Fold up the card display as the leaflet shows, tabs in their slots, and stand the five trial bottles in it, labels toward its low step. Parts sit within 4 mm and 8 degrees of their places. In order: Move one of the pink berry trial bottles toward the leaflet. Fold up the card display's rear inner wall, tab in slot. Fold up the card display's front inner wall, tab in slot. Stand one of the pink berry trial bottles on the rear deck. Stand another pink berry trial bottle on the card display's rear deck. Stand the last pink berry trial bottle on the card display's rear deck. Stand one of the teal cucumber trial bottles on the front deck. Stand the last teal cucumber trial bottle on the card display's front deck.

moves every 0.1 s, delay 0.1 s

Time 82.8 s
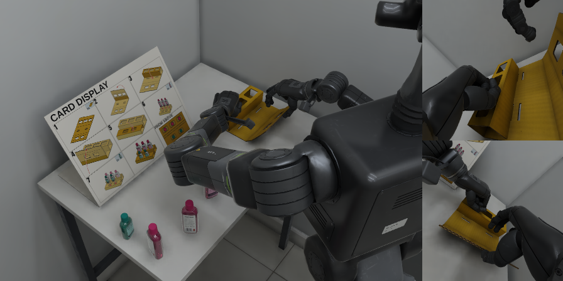C546 R555745520478596518425471559045t514514624i523575625m506574624r490541561l479540556e647725457 L521761534515587547479550416000t534432598i521458563m506459564r490463558l478463555e490701423

Rt501506499m500498500r500500501
hold
Lt498514511
Rt501507499i500497500m500498500
Rl500499501
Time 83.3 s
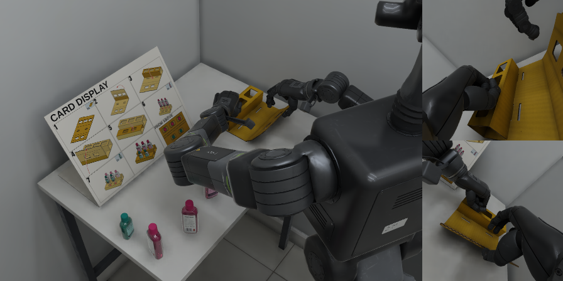C546 R555745520478596518425471559039t515518624i523572625m506571624r490541562l479540556e647725456 L521761534515587547479550416000t534432597i521458563m506459564r490463558l478463555e490701423

Rt501507500i500498500m500498500
Rt501507500i500499500m500498500
Ri500499500
Rt501507499m500498500
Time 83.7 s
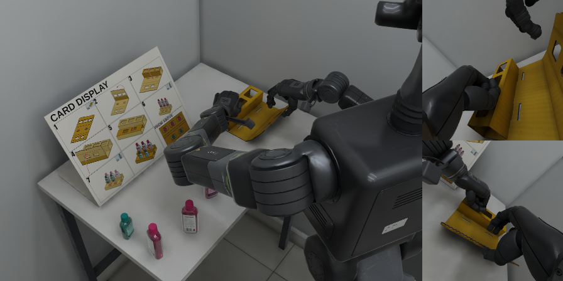C546 R555745520478596518425471559034t515520624i523569625m506568624r490541562l479539557e647725456 L521761534515587547479550416000t534432598i521458563m506459564r490463558l478463555e490701423

Rt501509499i500497500m500497500l500500499
Rt501511498i500496499m500496499r500500499
Rt501512498i500496499m500496499l500501499
Rt501512498i500496499m500496499
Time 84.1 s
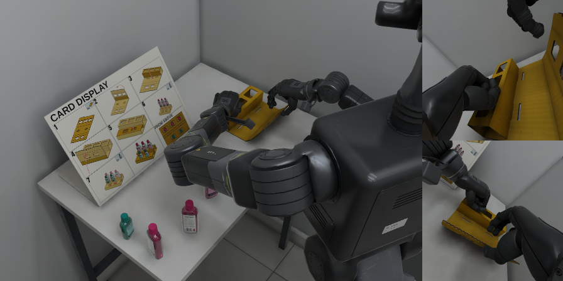C546 R555745520478596518425471559026t515525624i523566624m506565624r490541562l478539556e647725456 L521761534515587547479550416000t534432598i521458563m506459564r490463558l478463555e490701423

Rt501511498i500496500m500497499r500500499
Rt501510498i500496500m500496499l501500499
Rt501510498i499496500m500496500
Rt502510497i499495499m500495499r500501499
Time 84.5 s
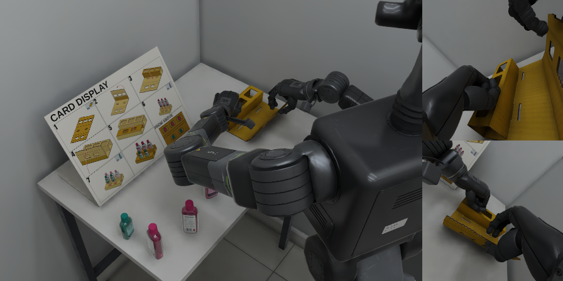C546 R555745520477596519425471559012t515533622i523561624m506560623r490541561l479540555e647725456 L521761534515587547479550416000t534432598i521458563m506459564r490463558l478463555e490701423

Rt502510497i499495499m500495499
Rt502510497i500495499m500495499r499501499l500501499
Rt501509497i500495499m500496499r499500499
Rt501510497i500496499m500495499
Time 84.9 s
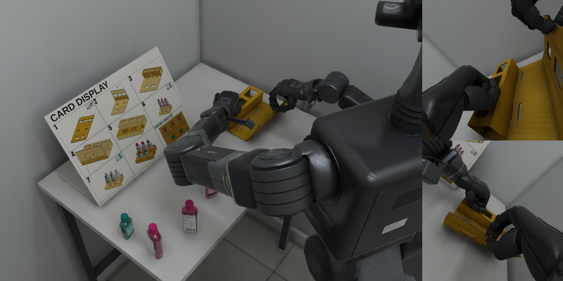C546 R555745520477596519425471559000t515540621i523555623m506555622r490542560l479541554e647725456 L521761534515587547479550416000t534432598i521458563m506459564r490463558l478463555e490701423

Rt502511496i499495498m500494498r500500499l500500499
Rt502513496i499494499m499494498r500501499
Rt502515494i499493498m499493497 Lt499515511
Rt503516494i499493498m499492497r500501499l500500499
Rt503518493i499492497m500491496r500500499
Rt503519492i499491497m500490496
R498503502t503521491i499490496m500489495r500500499
R496505503498500499500t503523490i498489496m499488495l501501499
R494507505497500498500t504524489m498488494r500501499
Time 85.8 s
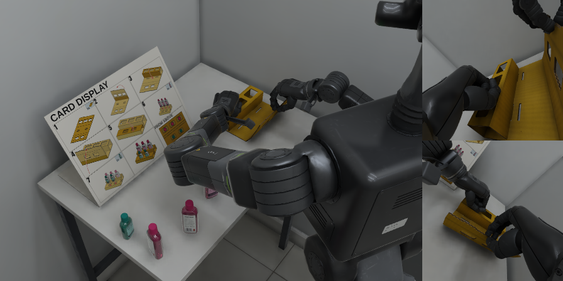C546 R555745520477596519425470559000t515541622i523553624m507553623r490542558l478541552e648725456 L521761534514587547479550416000t534432598i521458563m506459564r490463558l478463555e490701423

R493510506497500497500t504525488r500501499l500501499 Li500500501
R492513507496500495500
R491515509493500491500t504524488i498489495r500500499
R489516511489500487500
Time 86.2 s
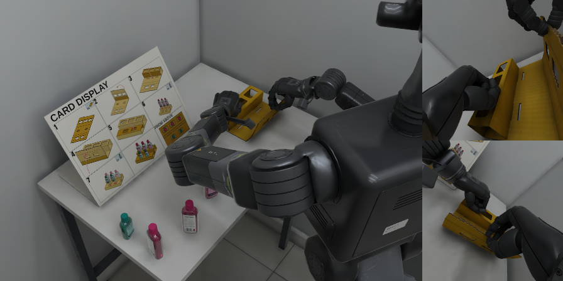C546 R553744521480597516424474560000t515541622i523552624m503552623r490543557l478542551e644724459 L521761534514587548479550416000t534432597i521457563m506459564r490463558l478463555e490701424

R488516512487500485500
R488513511487500485500 L499520499
R490509510488500485500
R491507508489500485500 Lt498515511
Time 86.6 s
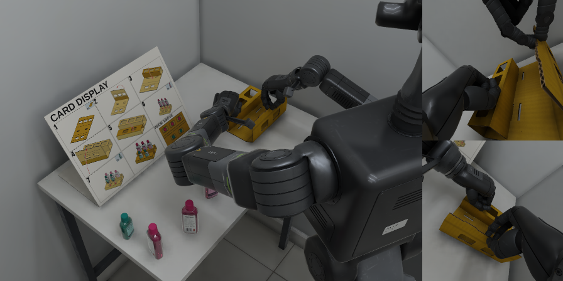C546 R549746524497600502421496562000t514541621i523553624m503553624r490543556l478542551e633718468 L521761534515587547479550416000t534432597i521457563m506459564r490463558l478463555e490701424

R492506508489500486500 L499519499
R493506507489501487500
R494505507490501487500
R494505507490500488500
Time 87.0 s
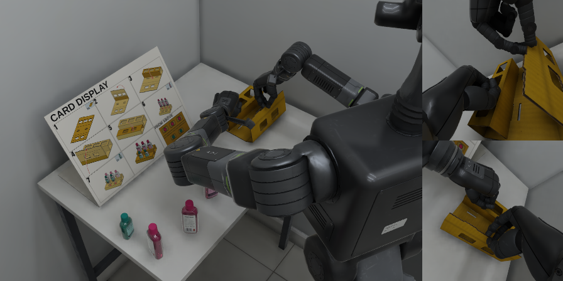C546 R546747526515598488423519561000t514541622i523553624m503553624r490543556l478542551e620710475 L521761534515587547479550416000t534432597i521457563m506459564r490463558l478463555e490701423

R494507506490500488500
R496509505492500490500
R500510502495500493500 Lt498515512
R507510497
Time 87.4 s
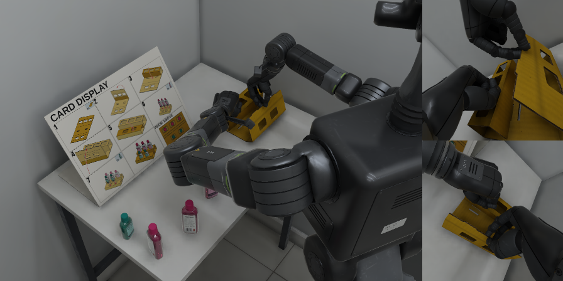C546 R545747528528593478427536558000t514541622i523553624m503553624r490543556l478542551e609700479 L521761534515587547479550416000t534432597i521457563m506459564r490463558l478463555e490701423

R517510488498500498500
R527511481
R531516478 Lt497515511
R530521478
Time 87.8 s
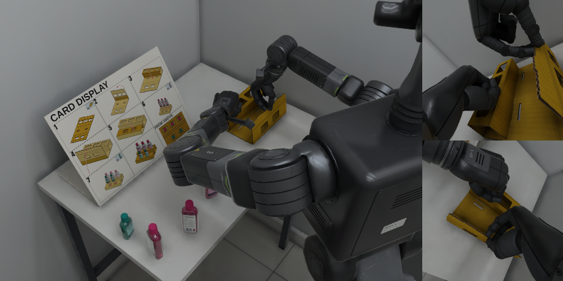C546 R550749524532591475428540557000t514539622i523552624m503552623r490543556l478542551e613704478 L521761534515587547479550416000t534432598i521457563m506459564r490463558l478463555e490701423

R525528482498501498500
R519533486
R510530493t504534485 L499519500
R503525499t504532488i500498499m501500501
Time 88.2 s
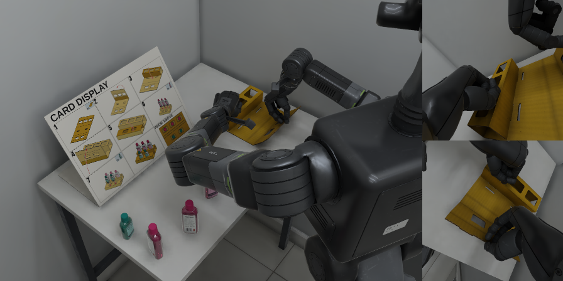C546 R560756516533591474429542557000t514530624i522546621m504544619r490543556l478542551e624712473 L521761534514587548479550416000t533432598i521457563m506459564r490463558l478463555e490701424

R499520503t504534487 Lt498515511
R497517502t504529488i500499500m501500501 Lt499515511
R495511503501499502500t504531487i499498500m500498499 L501520498t499515511
R492506505502499504500m500498499 Lt500515511
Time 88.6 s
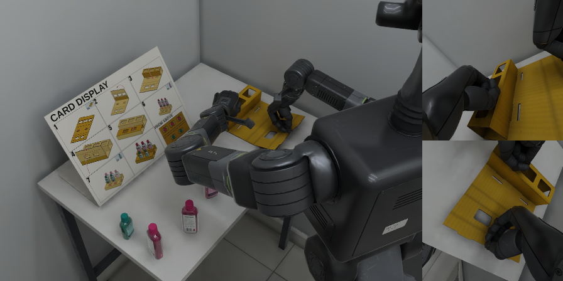C546 R563764515534590473430543557000t514534624i522544620m505543620r490543556l478542551e626715471 L521761534514587547479549416000t533432598i521457563m506459564r490463558l478463555e490701424

R488500508505500507500t504524492i501504502m500503502r500499502l500500501 L501519498
R485497510508500509500t502512497i502511504m501511504r500498507l501498505
R486497508508500510500t502498500i503521505m501516505r500498505 Lt501516511
R489498506507499509500t503505499i503515505m501512504l501498506
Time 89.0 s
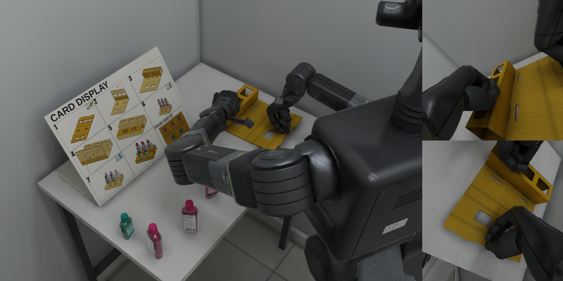C546 R561765517528594478427535559000t512531625i521544621m505546621r490542558l478541553e628717469 L520761535514587547479549416000t533432598i521457563m506459564r490463558l478463555e490700424

R494500505505500507500t502496500i502518504m500513503r500500502 Lt501504503
R496499503505500507500t501498500i501510502m500505501l500499503 L500506499t501494497
R497500502505500506500t500492500i501516501m500508500r500500502 L500508499t501492496m500502504
R497500502504500505500t500498500i501509500m500501500r500500502 L500510499t500492495m500502505
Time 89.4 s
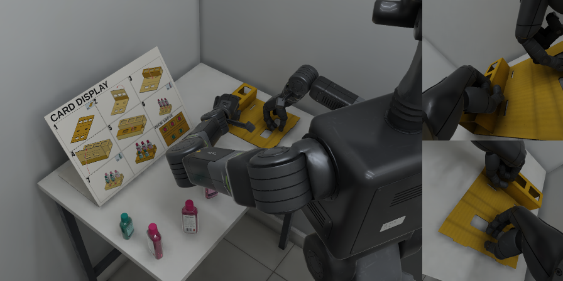C546 R556765519517598486424522561015t515532624i524562626m506562625r490541563l479539558e631719467 L521765534512587547478549415000t534443607i521458564m506459560r490463558l478463555e491703423

R496501503504500505500t500493500i500512500m500506500r500500502 L500511498t500494497
R496501503504500505500t500497500i500507500m500503500r500500502 L500513498m500502506
R496502504503500504500t500491500i499506500m500508500 L500514498t500498499m500502507
R496502504503500504500t500495500i500497500m500504500 L500515498
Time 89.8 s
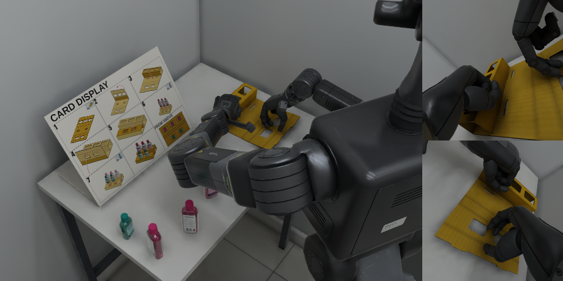C546 R555765520510599492422513561030t515526624i524575626m506567625r490541565l478539559e632720465 L521765534512587547478549416000t535436603i521458564m505459559r490463558l478463555e492703423

R495503504503500504500t500490500i500501500m500508500 Lm500503509
R495503504504500504500t500485500i500506500m500511500
R496503504504500505500t500483499i500510500m500512500 Lm500503510
R497503503503500505500t500484499
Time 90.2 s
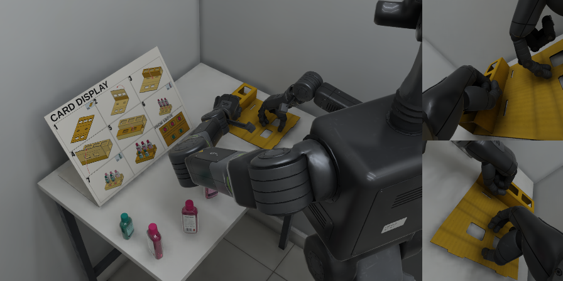C546 R553765522504600497422505562045t515516624i524577626m506576625r490541566l478539559e633721464 L521765534512587547478549415000t535435602i521458564m505459559r490463558l478463555e493703424

R499504503502500503500 Lm500503511
R499506502 Lm500503512
R500507501t500499500
R501507500t500502501i500499500m500499500 Lm500502512
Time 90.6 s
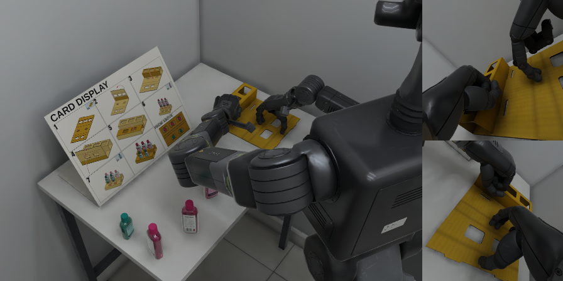C546 R552766523500600500422500562067t515502624i524584626m506583625r490541566l478539559e634722463 L521765534512587547478548415000t535435602i521458564m505459559r490463558l478463555e492703424

R501508500t501514501i500495500m500495500r500500498l501501499 Lm500502512
R501508500t501523500i499491499m500491499r500500497l501500497 Lm500502513
Rt501525499i499489499m500491498
Ri499492500m500495499r500500497l501500497 Lm500502513
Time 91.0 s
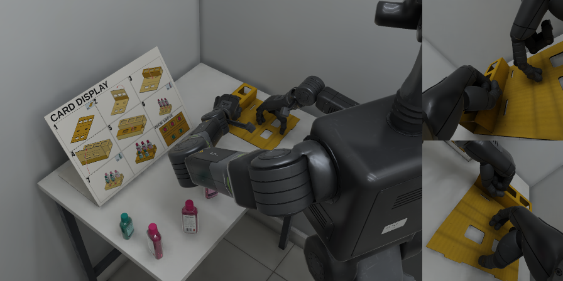C546 R552766522499600501422499562061t515505624i524582625m506579625r490541564l479539558e634722462 L521765534512587547478549415000t535435602i521458564m505460560r490463558l478463555e492703424

Rt501516498i500500501m500502500r500500497 Lm500502514
Rt501507499i500504500m500505501l501501498
Rt500497500i501507500m500506501r500500497l500500498 Lm501501514
Rt500493501i501509501m500505501l500500498
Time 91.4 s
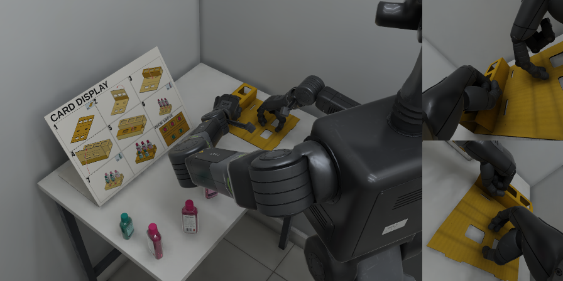C546 R552766522500600500421499562038t516522623i523573625m506577624r490541561l479540555e634722463 L521765534512587547478549415000t535435602i521458564m505460561r490463558l478463555e492703424

R502508500t500492502r499501498l499501499
R503508498t500491502i500506501m500503501r499501500l500501500 Lm500501514
R504508498t500491501r500501502l500500502
Rt500489501i500504500m500502500r500500503l501499503 Lm500501515
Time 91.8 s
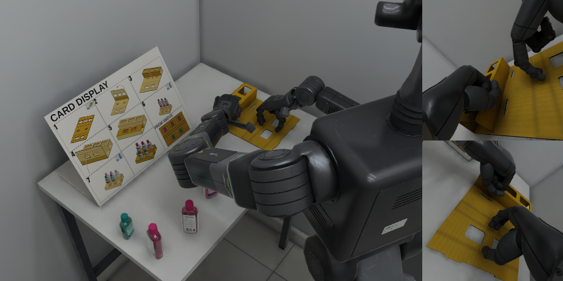C546 R552766522499600501421499562044t515522624i523579626m506582625r490541559l478540553e634722462 L521765534512587547478549416000t535435602i521458564m506460561r490463558l478463555e492703423

Rr500500503
Rr500499503l500500502
Rl500500502
Lm499500515
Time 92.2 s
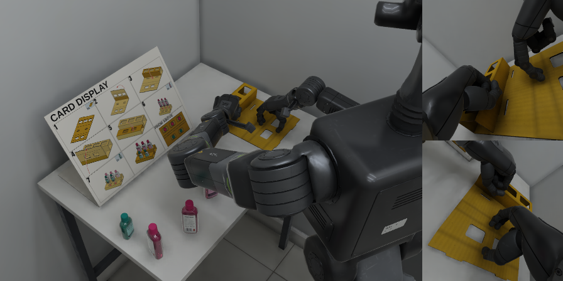C546 R552766522499600501422499562048t516520624i523582625m506583625r490540563l478540557e635723462 L521765534512587547478549416000t535435602i521458564m506461562r490463558l478463555e492703423

Ri500502500r500500501
hold
Rr500500501l500500501
Rt499490501
R504506499501500501500
R506502497502500503500
R509497495504500505500t500493501i500497500m500497500r500500501l501500501 L500516500
